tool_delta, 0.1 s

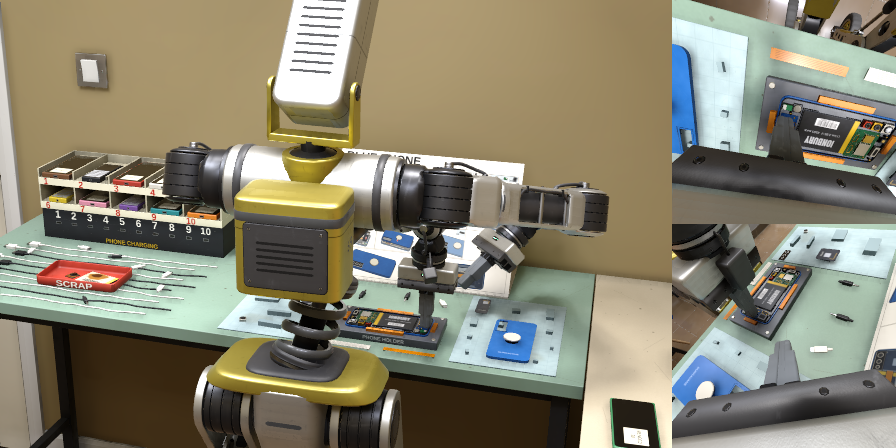R 275 794 1844, -71 64 -28, -37 0 93, 0. L 188 835 1744, 0 100 0, -96 0 29, 0. Base. Camera 871, 0 34 94, 100 -1 0

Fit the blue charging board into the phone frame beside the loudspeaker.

R500500500 L501501490500500497518 B500500500
